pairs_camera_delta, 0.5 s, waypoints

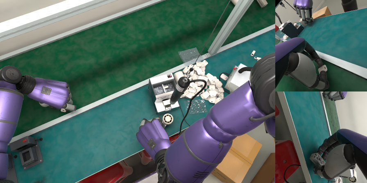R 102 211 1011, 35 -7 93, -75 -62 23, 36, tips 27 51 217, 41 112 219, 11 112 219, -17 70 115, -38 68 104. L -409 93 1087, 0 36 93, -99 -14 5, 10, tips 29 -54 196, 31 -103 199, 11 -78 112, -17 -74 101, -38 -72 91. Camera 1056, 0 -35 -94

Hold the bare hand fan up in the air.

R: position x=+0 y=+0 z=+0 grip=-13 thumb thumb_x=+0 thumb_y=+4 thumb_z=+0 index index_x=+0 index_y=-9 index_z=+0 middle middle_x=+0 middle_y=-8 middle_z=+0 ring ring_x=+0 ring_y=+0 ring_z=+0 little little_x=+0 little_y=+0 little_z=+0 | L: position x=+12 y=-12 z=-44 rotation rx=-1.4 ry=+0.0 rz=-3.9 grip=-10 thumb thumb_x=+1 thumb_y=-5 thumb_z=-1 index index_x=+1 index_y=+5 index_z=-2 middle middle_x=+0 middle_y=+1 middle_z=+0 ring ring_x=+0 ring_y=+0 ring_z=+0 little little_x=+1 little_y=+0 little_z=+0
